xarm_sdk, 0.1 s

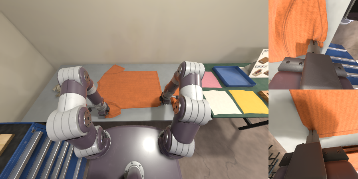R 391 -262 814, 0 0 -100, 100 2 0, 3. L 296 241 814, 1 1 -100, -100 -2 -1, 2. Base. Head 0 54. Camera 12 0 1568, 58 0 -81, 0 -100 0
right.set_servo_cartesian([391.3, -261.5, 814.5, 180.0, 0.2, 91.0])
right.set_gripper_position(30)
left.set_servo_cartesian([295.5, 241.1, 814.4, -179.5, 0.4, -89.1])
left.set_gripper_position(21)
base.move(0.0, 0.0, 0.0)
head.move(-0.1, 54.4)

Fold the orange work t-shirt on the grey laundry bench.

right.set_servo_cartesian([391.7, -261.6, 811.9, 180.0, 0.2, 91.0])
right.set_gripper_position(45)
left.set_servo_cartesian([296.7, 241.2, 812.0, -179.4, 0.4, -89.0])
left.set_gripper_position(25)
